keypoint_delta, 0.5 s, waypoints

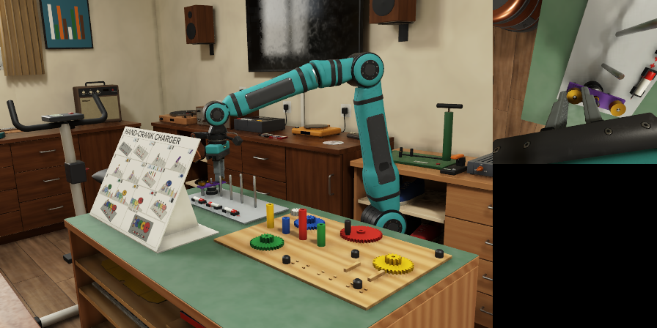R -110 386 1556, 1 100 -1, -30 0 -95, 23. Camera 446, -1 22 98, 100 4 0

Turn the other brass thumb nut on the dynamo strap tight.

R500499498507500462493501543
